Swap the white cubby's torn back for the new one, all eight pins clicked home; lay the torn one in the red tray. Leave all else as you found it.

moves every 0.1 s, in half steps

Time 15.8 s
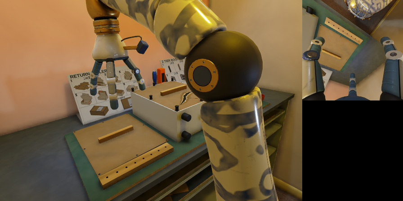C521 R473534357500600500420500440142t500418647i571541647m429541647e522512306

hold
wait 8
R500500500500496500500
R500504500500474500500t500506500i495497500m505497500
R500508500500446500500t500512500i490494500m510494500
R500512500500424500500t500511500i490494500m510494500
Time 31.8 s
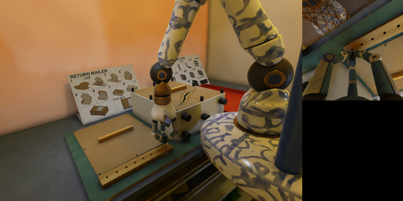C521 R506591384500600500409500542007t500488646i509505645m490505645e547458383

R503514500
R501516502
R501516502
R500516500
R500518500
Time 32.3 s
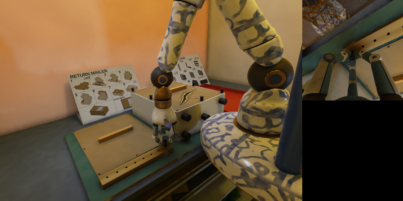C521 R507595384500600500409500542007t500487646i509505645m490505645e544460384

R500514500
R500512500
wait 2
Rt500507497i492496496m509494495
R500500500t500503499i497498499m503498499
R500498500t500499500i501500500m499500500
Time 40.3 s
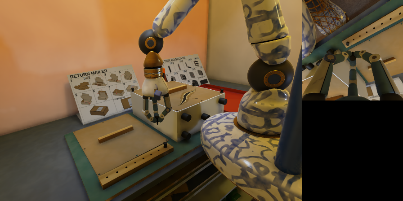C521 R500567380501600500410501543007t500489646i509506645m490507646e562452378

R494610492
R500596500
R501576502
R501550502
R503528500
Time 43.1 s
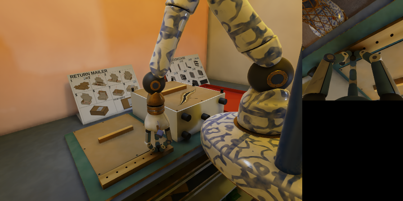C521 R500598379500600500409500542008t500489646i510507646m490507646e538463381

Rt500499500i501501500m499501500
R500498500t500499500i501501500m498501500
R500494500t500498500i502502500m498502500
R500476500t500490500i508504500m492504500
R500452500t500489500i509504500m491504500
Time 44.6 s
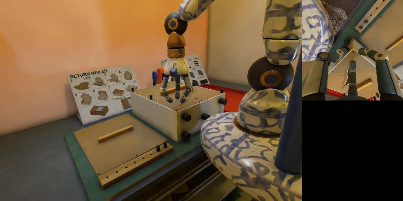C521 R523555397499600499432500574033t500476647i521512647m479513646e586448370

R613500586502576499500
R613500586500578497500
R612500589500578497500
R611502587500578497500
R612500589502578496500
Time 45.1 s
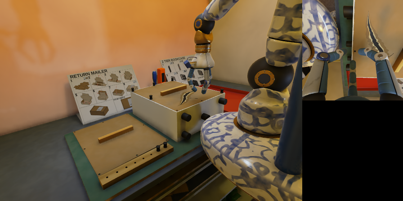C521 R552555420499600499495501600033t500476647i521512647m479513646e593449365

R611500587502576496500
R609500584502578496500
R599502576502576496500
R579514561503566497500
R558526545503554497500
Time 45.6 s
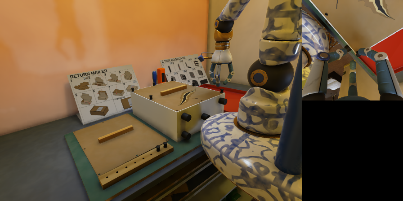C521 R577556440499600499557501582033t500476647i521512647m479513646e588448373

R533526524500536497500
R515522511500520497500
R504514502
hold
R500502500
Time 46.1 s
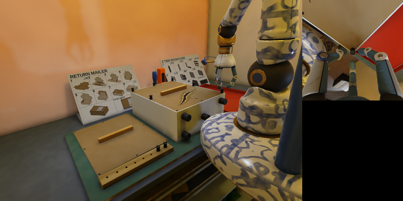C521 R581561443500600499571500570033t500476647i521512647m479513646e586449379

hold
hold
hold
R498514501t500504500i497498500m501499501
R498526501t500509500i493496500m506496501
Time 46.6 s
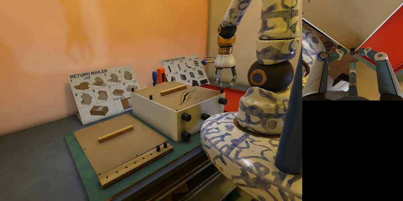C521 R581562443500600500571500571032t500476647i521512647m479513646e585449380

R500526503t500513500i489494500m510494500
R500520500t500506500i490494500m510494500
R500512500t500503499i495497499m506496499
Rt500503499m502499499
R500502500t500509496i493496495m507496495
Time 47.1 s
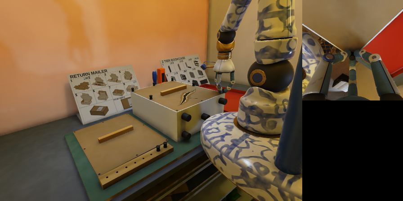C521 R581567443500600499571500570010t500487647i511506646m488507647e584449384

Rt500513494i487493492m513493492
Rt500513494i486492492m514492492
hold
Rt500513494i485491491m515491491
Rt500514493i484491490m516490490
R501498502500492500500t500515492i483490489m517490489
R501494502500480500500
R501494502500450500500
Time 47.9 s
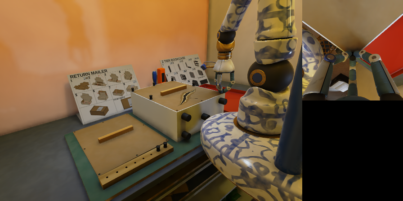C521 R581567443500600499566500575007t500489646i509506646m490506646e584449384

R501492502501422502500
R501492502501408502500
R501492502500406500500
R498492501502402499500
R498492501500404500500
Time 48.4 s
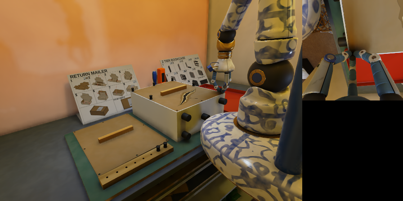C521 R581566443500600500492500600007t500489646i509506646m490506646e584449383

R501492502500404500500
R500494503500404500500
R498496501500404500500
R500496500500410500500
R501496502500432500500
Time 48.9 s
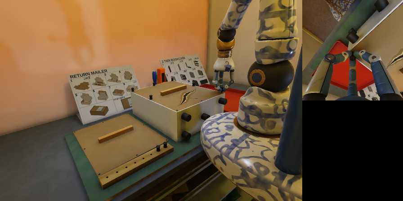C521 R581565443500600500420500560007t500489646i509506646m490506646e584449382

R501494502500456500500
R500496500500480500500
hold
R500500500500500500500
hold
R500496500
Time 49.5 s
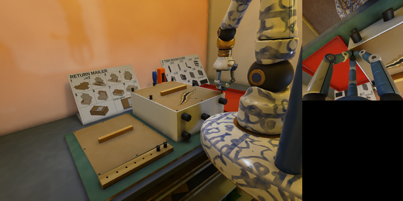C521 R581564444500600500409500542007t500489646i509506646m490506646e585449382

R499482498
R493468495m518491489
R474460478
R450462461
R422476440
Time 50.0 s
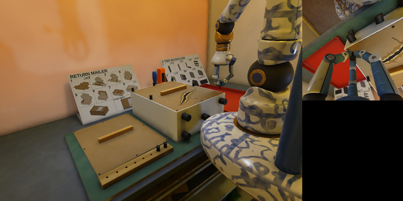C521 R576557439500600500409500543007t500489646i509506646m490507646e588448373

R403490424
R396498418
R393500417
R391502416i484490490
R389502413
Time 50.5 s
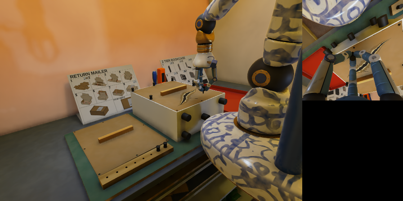C521 R549555418501600501410501543007t500489646i509506646m490507646e591449364

R391500416
R391500416m517491490
R390500414
R390500414
R391502416
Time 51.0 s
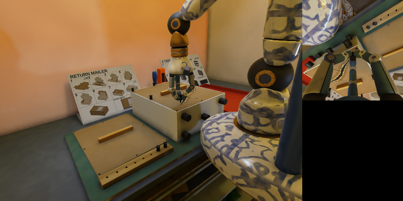C521 R521555396501600501410501543007t500490646i509506646m490507646e583448369

R391504416t500514492i485491490m516492490
R393510417
R399526422
R422560440
R447592458i484490490m517491489
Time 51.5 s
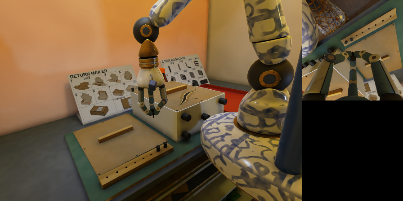C521 R496562377501600500410501543007t500490646i509507646m490507646e562452380

R475608479500500503500
R492612494
R499600498
R500580500
R501552502
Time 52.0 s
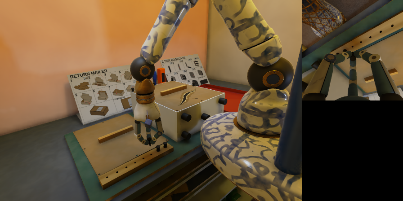C521 R492587374501600500410501543007t500490646i509507646m490507646e543461386

R501530502
R501514502
R500506500
hold
R500500500
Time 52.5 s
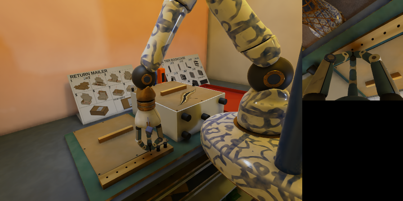C521 R493591374500600500410500543007t500490646i509507646m490507646e540463386

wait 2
R502508499
R503514500
R503516500
R502516499
R500516500
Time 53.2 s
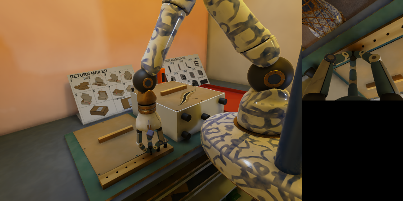C521 R493595374500600500410500543007t500490646i509507646m490507646e537465386

R500516500
R500514500
R502512499
R500506500
hold
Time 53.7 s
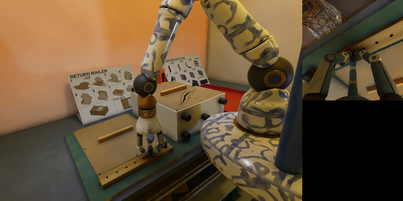C521 R493598374500600500410500543007t500490646i509507646m490507646e535466386

hold
Rt500508496i491495495m509495495
Rt500501500i499500500m501500500
R501500502t500499500i501500500m499500500
Rt500498500i501501500m499501500
R500498500t500498500i502501500m499501500
R500494500t500497500i502501500m498501500
R500476500t500491500i508504500m492504500
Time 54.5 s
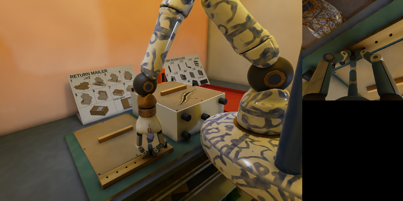C521 R493597374500600500410500543014t500486646i512509646m487509646e536466386

R501454502t500489500i509504500m491504500
R506420508m493503500
R511392517
R519376529
R524376542i501500500
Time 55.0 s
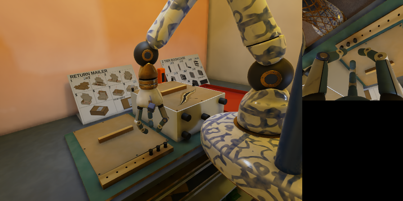C521 R496572378499600500410499543032t500476646i521512646m479512646e554456384

R535392562499504498500
R549412581499510498500
R560444601499526498500
R566474611500540497500
R570490619500556497500
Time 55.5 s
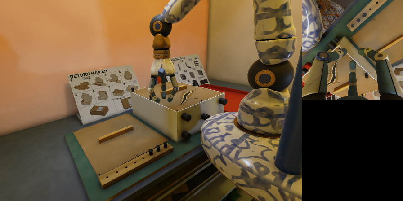C521 R510556402500600499421500561033t500476646i521512646m479513646e573449378

R570496619502566499500
R571500620502570499500
R571502620502570499500
R572502622502572499500
R572500622502572499500
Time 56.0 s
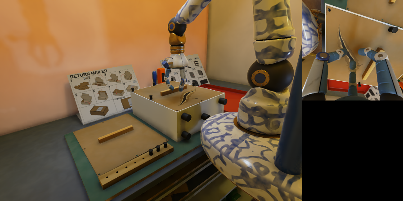C521 R528555433499600499472501596033t500476646i521512646m479513646e576450383

R571500620502572499500
R570500619503572497500
R571500620503572497500
R573500619502572499500
R568502613502570499500
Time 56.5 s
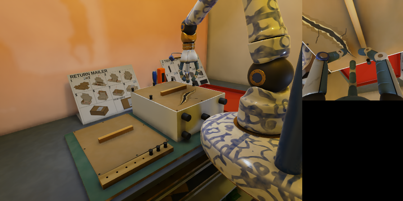C521 R544555461500600499529501596033t500476646i521512646m479513646e574453397

R561504602502568499500
R549514581503558497500
R537524560503546497500
R521526535502530499500
R509522514503516500500
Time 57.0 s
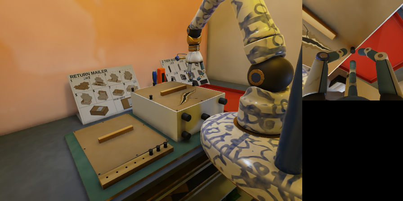C521 R555560480500600499570501571033t500476646i521512646m479513646e572459410

R501514502
R500506500
hold
hold
R500500500
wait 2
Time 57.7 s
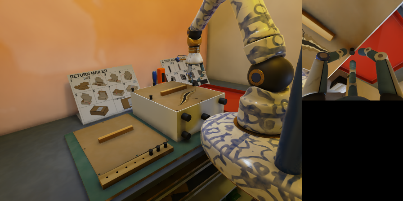C521 R555561480500600500571500571033t500476646i521512646m479513646e572459411

R497512500t500505500i496497500m504497500
R497524500t500511500i491495500m509494500
R497526500t500511500i490494500m510494500
R499520498t500501499i498499499m502499499
R500512497t500505497i493496496m507496496
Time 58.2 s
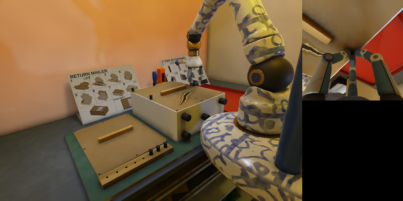C521 R555566480500600500571500571014t500485646i513507646m486508647e571460413

R500506500t500510495i488493492m513492492
Rt500515494i482490490m518490490
Rt500508497i490494495m511494495
R500498500
hold
Rm510494494
hold
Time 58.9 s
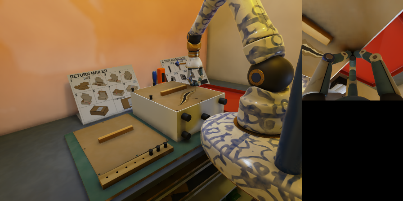C521 R555567480500600500571500571008t500488645i510506645m489506645e571461413

R500496500500492500500
R500494500500480500500
R500492500500450500500t500508496i489494494m511494494
R500492500500422500500t500510495i488493493m513493492
R500492500500408500500t500511494i486492491m515492491
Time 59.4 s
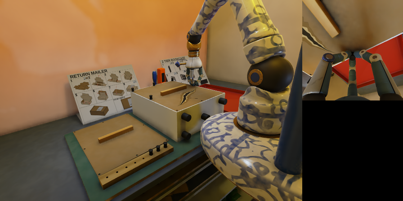C521 R555567480500600500535500594008t500488645i510506645m489506645e573461413

R500490500500406500500t500512494m517492490
R500490500500404500500i486491491
R500490500499404498500
R500490500499404498500
R500492500500404500500
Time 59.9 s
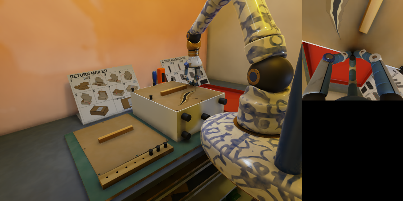C521 R555565480501600500451500587007t500488645i510505645m490506645e577460414

R500492500498406501500
R500494500498408501500
R500496500500430500500
R500494500500458500500
R500496500500482500500
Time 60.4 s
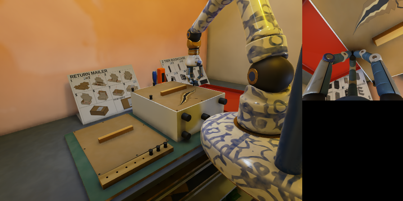C521 R555564480500600500410500543007t500489645i510506645m490506645e580460415

Rt500507496i491495494m510495494
hold
hold
R499484498
R496468493
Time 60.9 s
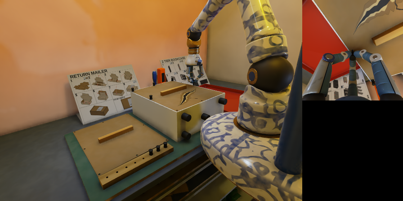C521 R555562480500600500410500543008t500488645i510506644m490506645e580460414

R483460473
R469462450
R452476423
R438490403t500508496i489495494m511494493
R432498393
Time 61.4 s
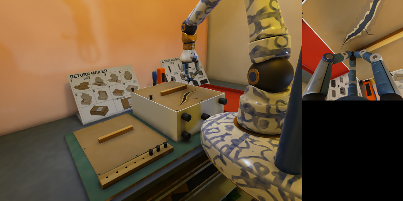C521 R543556462500600501410500543008t500488645i510506644m489506645e578454401

R431500388t500509495i488493493m513493492
R431500388t500511494i486492492m515492491
R429500390i485492491m516492490
R429500390
R429500390i486492491
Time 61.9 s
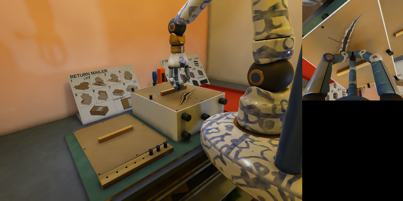C521 R526556433501600501410500543007t500489645i510506644m490506645e576450386

R429498390
R429498390
R429500390
R431502391
R429504390
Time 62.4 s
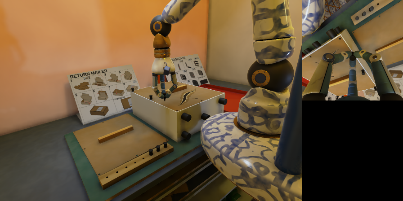C521 R508556404501600501410500543007t500489645i510506644m490506645e573450381

R429512390
R432528393e447516531
R436550400
R442572411
R449588423
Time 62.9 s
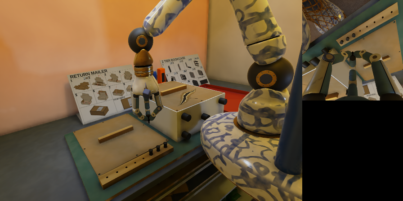C521 R492568378501600500410501543007t500489645i510506644m490506645e558455388

R458594436
R468594452
R481582471
R490568488
R497546497
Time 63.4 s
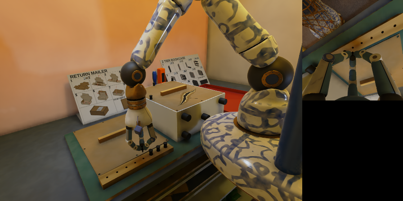C521 R486589369501600500410501543007t500489645i510506644m490506645e538466389

R500526500
R501512502t500509495i488493493m513494492
R500506500t500507496i491495495m510495494
Rt500507497
hold
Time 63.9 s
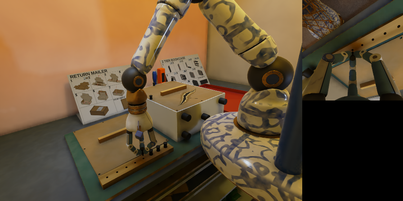C521 R486591369500600500410501543008t500488645i510506645m489506645e535467389

hold
R500508503
R500516503
R500518503
R500514500
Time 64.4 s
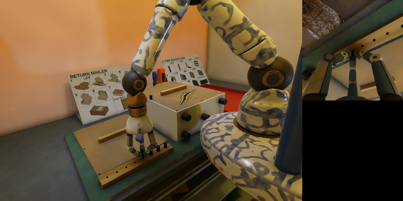C521 R486594369500600500410500543008t500488645i510506645m489506645e534469390

R500516500
R500518500
R500514500
R500512500
hold
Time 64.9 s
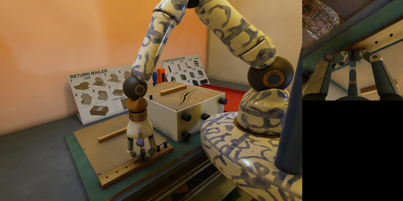C521 R486598369500600500410500543007t500489645i510506644m490506644e531470389

Rt500508496i490495495m511495495
Rt500509495i488494493m513494493
R501504502t500511494i487493492m515493492
Rt500509496i489494494m512494494
Rt500503499i496498498m504498498
R501502502t500499500i501500500m499500500
R501500502t500498500i501501500m499501500
Rt500498500i501501500m498501500
R500498500t500498500i502501500m498501500
R500494500t500493500i505503500m495503500
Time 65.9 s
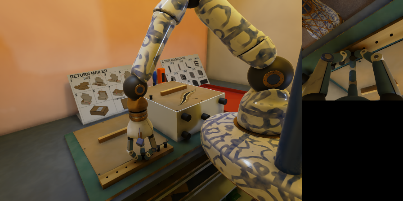C521 R486597369500600500410500543013t500486645i512507645m487508645e531470389

R500476500t500491501i508504501m493504501
R501456504t500492501m493504501
R505424519t500495501i505503501m495502501
R511400535i503502501m497501501
R516392554
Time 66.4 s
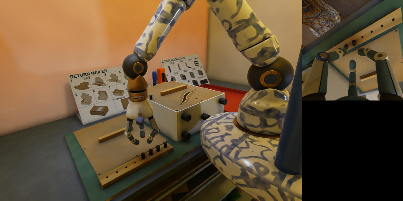C521 R487580374500600500410500543032t500476646i520512646m479512646e542463390

R522394570
R526400588
R531410597
R532432608500508500500
R536454618502520499500
